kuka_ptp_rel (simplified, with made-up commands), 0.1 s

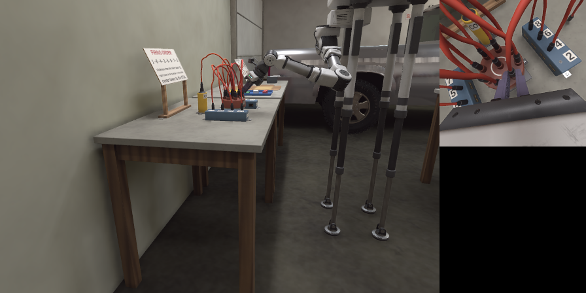R joints -105 60 74 106 -84 -73 29, 669 336 923, 63 -25 -73, -37 -93 0, 14. Torso joints 664. Base. Camera 401 1835 1102, 25 -92 -31, -97 -26 -3

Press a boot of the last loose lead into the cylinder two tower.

PTP_REL {A1 0.00, A2 0.11, A3 0.11, A4 -0.06, A5 -0.08, A6 0.12, A7 0.01}
GRIP(0.0)
SET_torso({t1 -1.3})
